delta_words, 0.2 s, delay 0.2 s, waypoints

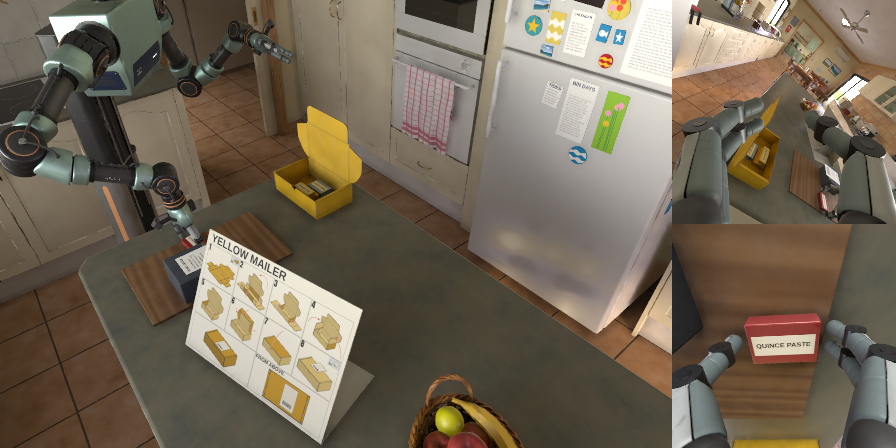R -465 912 1074, 8 99 7, -67 0 74, 87, tips 0 -53 146, 12 51 147, -12 51 147. L -202 550 1593, 69 11 -71, -53 -60 -60, 42, tips 0 30 145, 12 -29 147, -12 -29 146. Base. Camera 942, -3 63 78, 100 4 0

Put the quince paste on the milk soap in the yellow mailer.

R right 1 up 1 cw 1 open 1t500500500i500500500m500501500 L away 1 open 1t500500500i500500500m500499500 B500500500
